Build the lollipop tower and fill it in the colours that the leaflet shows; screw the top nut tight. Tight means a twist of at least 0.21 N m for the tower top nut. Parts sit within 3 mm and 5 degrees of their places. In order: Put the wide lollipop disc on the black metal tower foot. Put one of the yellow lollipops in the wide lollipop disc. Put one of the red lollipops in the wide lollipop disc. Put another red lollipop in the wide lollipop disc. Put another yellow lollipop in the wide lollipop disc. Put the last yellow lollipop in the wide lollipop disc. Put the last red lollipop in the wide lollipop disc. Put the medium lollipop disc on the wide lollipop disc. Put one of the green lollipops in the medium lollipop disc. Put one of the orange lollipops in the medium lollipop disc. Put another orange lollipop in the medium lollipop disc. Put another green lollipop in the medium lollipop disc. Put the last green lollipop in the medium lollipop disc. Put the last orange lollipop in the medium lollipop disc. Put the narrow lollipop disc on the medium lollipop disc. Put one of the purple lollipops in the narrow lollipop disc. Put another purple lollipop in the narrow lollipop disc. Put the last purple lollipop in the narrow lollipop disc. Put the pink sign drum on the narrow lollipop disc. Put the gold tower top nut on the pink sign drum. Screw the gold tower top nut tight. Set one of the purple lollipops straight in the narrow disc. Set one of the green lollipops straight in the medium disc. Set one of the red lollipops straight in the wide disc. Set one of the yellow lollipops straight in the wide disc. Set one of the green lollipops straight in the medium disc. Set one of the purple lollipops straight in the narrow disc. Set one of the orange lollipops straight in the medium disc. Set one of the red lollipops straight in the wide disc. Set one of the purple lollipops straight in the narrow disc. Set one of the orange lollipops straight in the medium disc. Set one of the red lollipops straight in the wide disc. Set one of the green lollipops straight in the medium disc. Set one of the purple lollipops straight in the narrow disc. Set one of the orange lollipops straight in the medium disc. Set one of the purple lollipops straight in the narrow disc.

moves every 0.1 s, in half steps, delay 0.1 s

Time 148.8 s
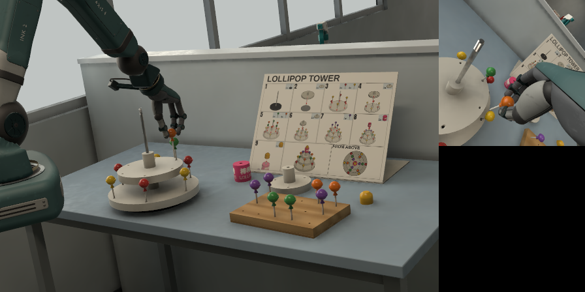C515 R454599675500600499557501582018t516529624i521563625m504562626e405483599

R493526508
hold
hold
hold
hold
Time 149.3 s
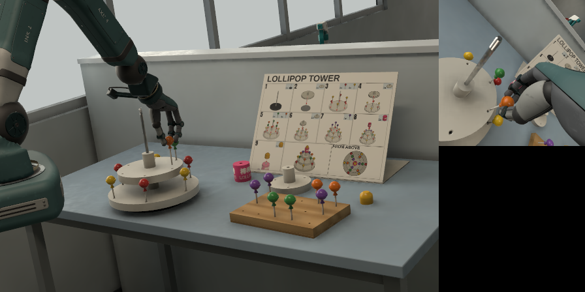C515 R452604677500600500556500583018t516529624i521563625m504562626e407485603

R500502500497496500500
R500506503493492499500
R499506504493492499500
R497506503494494500500
R499504502497496500500
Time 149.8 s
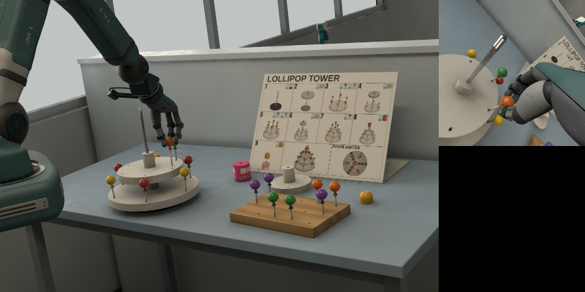C515 R452605678500600496552504585018t516529624i521563625m504562626e407486604

hold
hold
hold
R500504500
R501508498
R501512498
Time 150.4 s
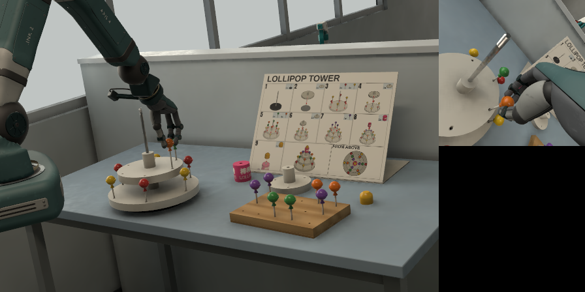C515 R452606678500600495551504586018t516529624i521563625m504562626e408486605

R500514500
R502514501
R502512501
R501508498
R501504498
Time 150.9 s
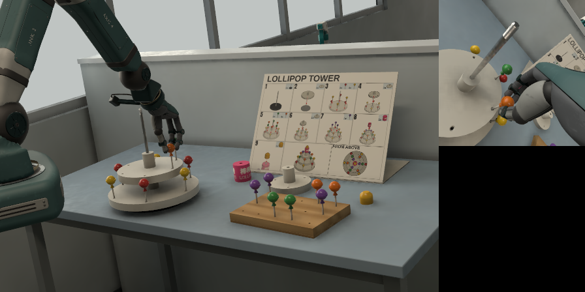C515 R452609678500600495552504586018t516529624i521563625m504562626e409488607

R503502500
R503502500
R501502498500500500500
hold
hold
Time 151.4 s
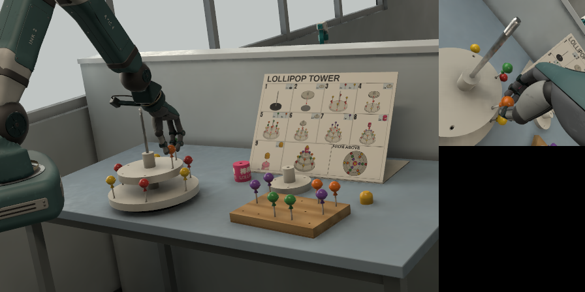C515 R453610678501600494552504586018t516529624i521563625m504562626e410488608

hold
R500500500t500504499i500498499m500498499
Rt499500500i500499500m500499500
Rt500498500i500502500m500502500
Rt500496500i500505500m500505500
Rt500493500i500508500m500511500
Rt500494500m500509500
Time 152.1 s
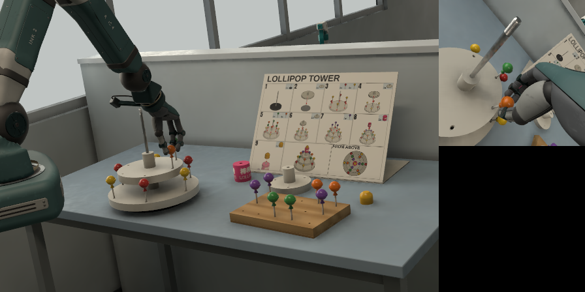C515 R453610678501600495552504586022t515527625i522565625m504563626e410488608

Rt500497500m500505500
Ri500501500
R500490500
R500474500
R505462497500502500500
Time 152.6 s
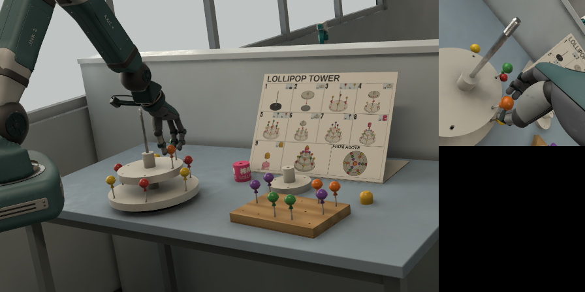C515 R453610678501600494552504586034t515522624i522571625m504572626e409488607

R515460492500504500500
R535470480499510502500
R561486466497516503500
R584496454497522503500
R602500445497526503500
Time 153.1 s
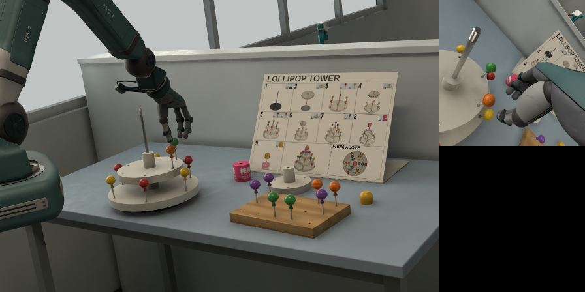C515 R460602674499600494558505582034t515522624i522571625m504572626e409485602

R612502438497528503500
R614504435497528503500
R615508433497526503500
R615516433497526503500
R614522435497526503500
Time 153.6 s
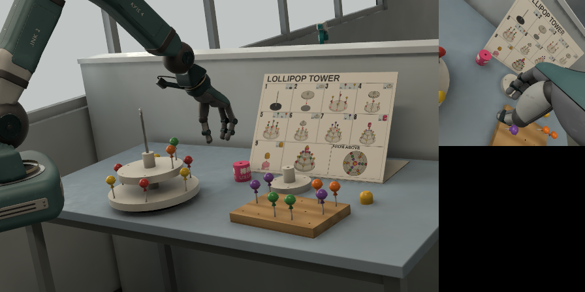C515 R488602658494600493576510565034t515522624i522571625m504572626e420489599

R614528435497524503500
R613534433497522503500
R611540435497522503500
R609544435500522503500
R606544438500520503500
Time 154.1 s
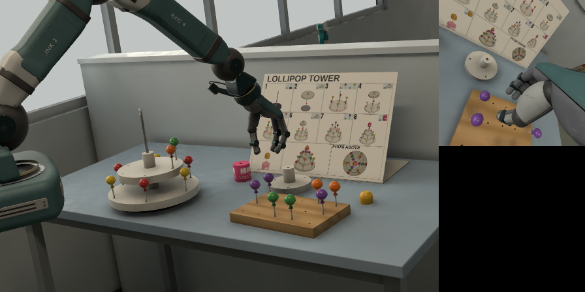C515 R517610642487599493587515546034t515522624i522571625m504572626e438500597

R595540445499516502500
R580534453499512502500
R556534466500510500500
R531542479
R513544490
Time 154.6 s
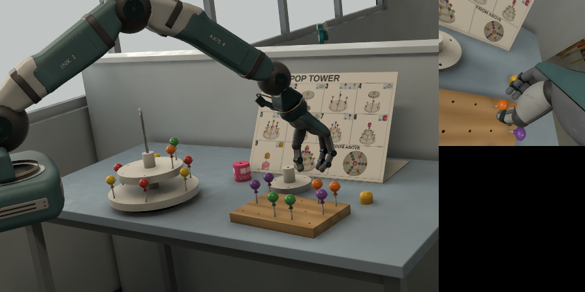C515 R539620629483598494593518533034t515522624i522571625m504572626e452516593

R503540497500500500500
R501530498
hold
hold
hold
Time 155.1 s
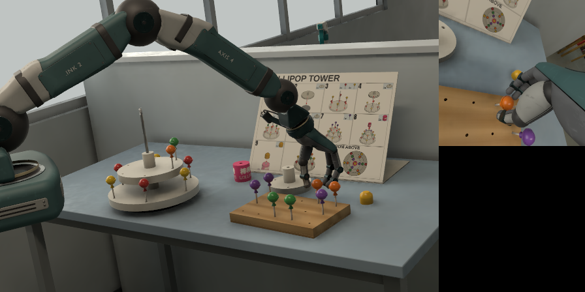C515 R541629627483598494593518532034t515522624i522571625m504572626e456522594

hold
Rt500506500i499496500m500494499
hold
Ri500496500m500494500
Rt500505500i500495500m500495500
Rt500504500m500495500
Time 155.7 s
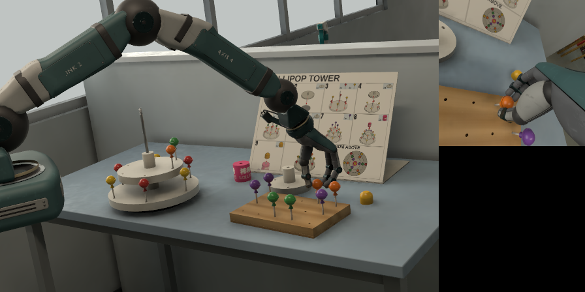C515 R541629627484598494593517533025t515527624i521568625m504566625e455521594

Rt500504500i500495500m500495500
Rt500499500i501500500m500495500
Rt500503499i500499500m500500499
Rt500508498i500497499m500499499
Rt500510498i499496499m500500499
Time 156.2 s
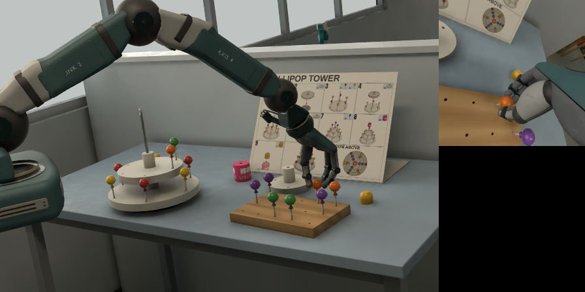C515 R541629627484598494593517533019t516528625i522564625m504561626e455521594

R500490500t500507498
R500474500m500498499
R495452503
R487430510500498500500
R470424522500494500500
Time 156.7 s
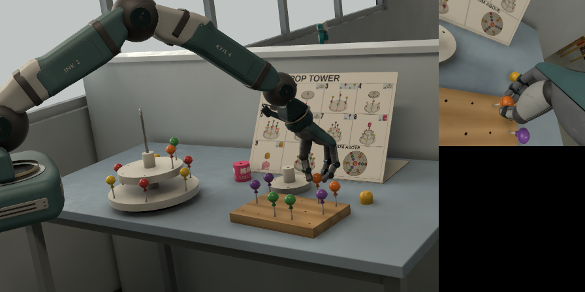C515 R540624628484598494593517533018t515531624i521564625m504562625e454518593

R446432541500490500500
R428442557500486500500i500495499
R414448566499482502500t500507498m501497499
R407448571499482502500
R408450574500482500500t500508498
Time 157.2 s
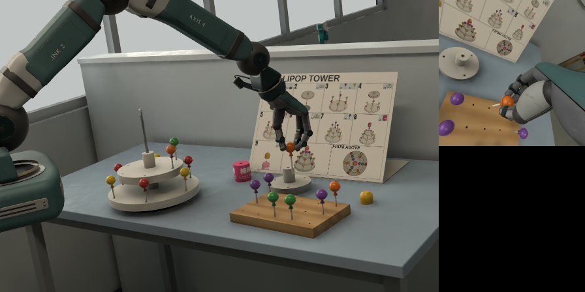C515 R525606639485599493589517542018t515531624i521564625m504562625e441503596

R406452575500480500500m500497499
R405454577499478502500
R404458578499478502500
R401462578500478503500
R400468580500478503500
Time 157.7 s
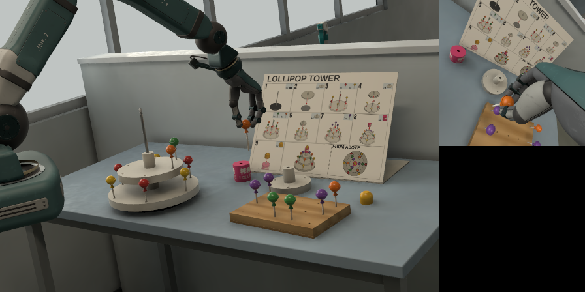C515 R501594659487599490579517559017t515531624i521564626m504562625e426492599

R398472581500476500500
R397480580500476500500
R397486580499476502500
R396490582499476502500
R394494583500476500500
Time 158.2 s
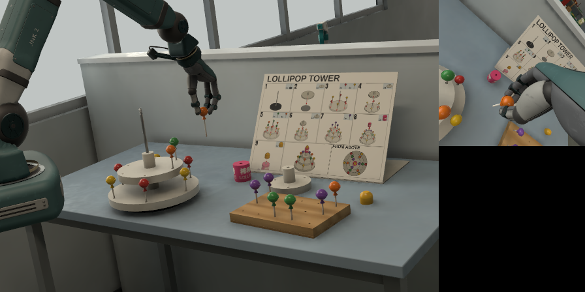C515 R475587679489598487564517575017t515531624i521564626m504562625e414488603

R396498582502476501500
R394500580500476500500
R399510577500476500500
R413526568500480500500
R433548550502486501500
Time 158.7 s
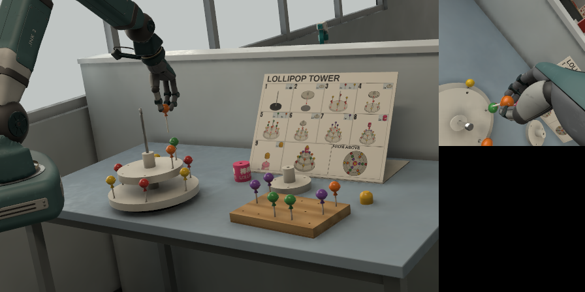C515 R448587700492598484545518587017t515531624i521564626m504562625e406490612

R456570533502492501500
R474572518502496501500
R488556508t501507498i500495498
R496532502
hold
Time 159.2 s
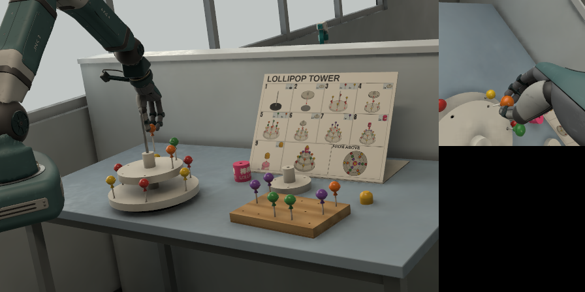C515 R438602708493598484539518591017t515531624i521564625m504562625e406496621

hold
hold
R497502500498490496500
R494504500495482493500
R492504501495482493500
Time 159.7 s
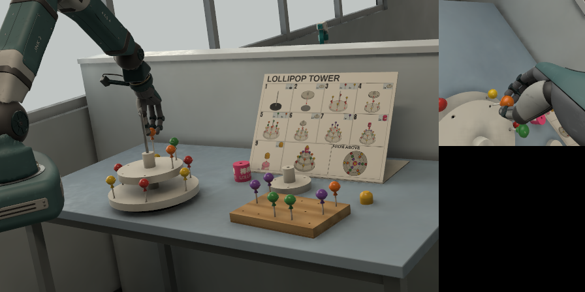C515 R438604708495598483536517592017t515530624i522563625m504562625e406497622

R492502501497484495500
R494502500498490496500
hold
hold
hold
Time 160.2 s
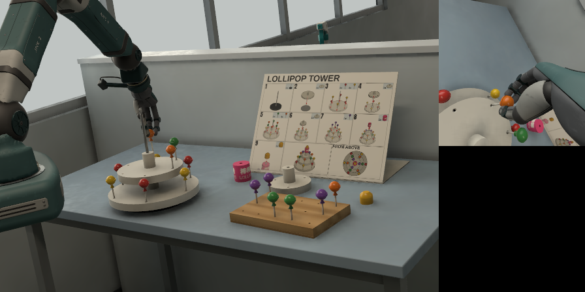C515 R437605708501598480526519595017t515530624i522563625m504562625e405497623

R501506498498498499500
R501514498
R501516498
R500516500
R500514500500500500500
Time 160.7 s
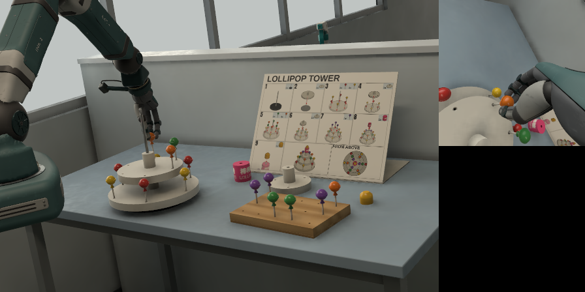C515 R437607708501598480525519595017t515530624i522563625m504562625e406498624

R500512500
R499508502
R499504502
R499502502
hold
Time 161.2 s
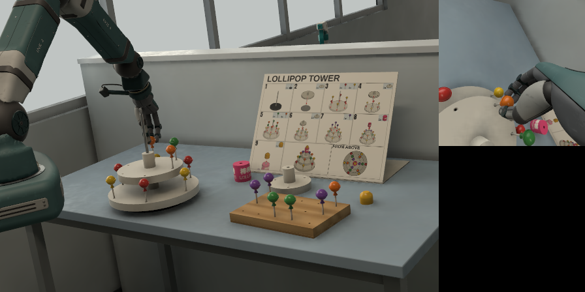C515 R437610708501598480525519595017t515530624i522563625m504562625e406500625

R500502500
hold
hold
Rt502508498
hold
hold
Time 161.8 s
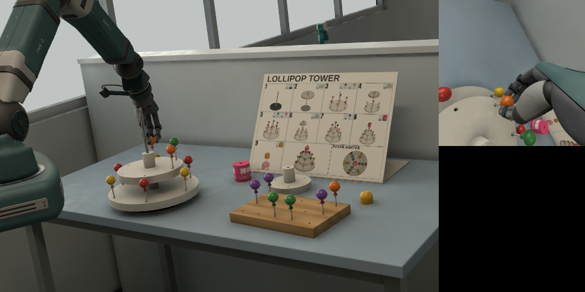C515 R437610708501598480525519595017t515530624i522563625m504562625e406500625

Rt500504500i500498500m500499500
Rt499500500i500499500m500501500
Rt499498500i500502500m500503500
Rt500496500i500504500m500505500
Rt500494500i500507500m500508500
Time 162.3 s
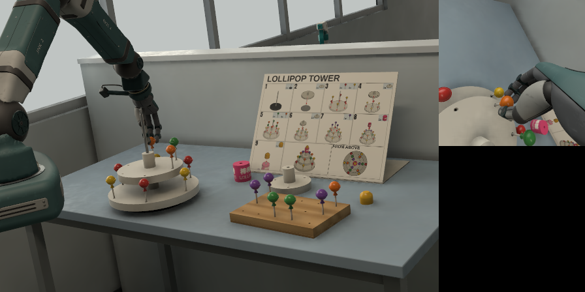C515 R437610708501598480525519595020t515529625i522564625m504563625e406500625

Rt500494500
Rt500496500
Rm500502500
hold
hold
R500492500
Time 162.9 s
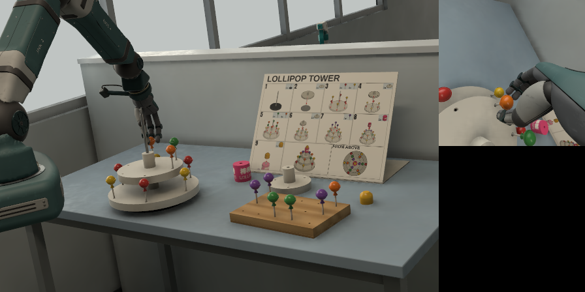C515 R437610708501598480525519595034t515522624i522571625m504571625e406500625

R500474500
R504456495
R512442489500502500500
R527444478502508501500
R548462462503514500500
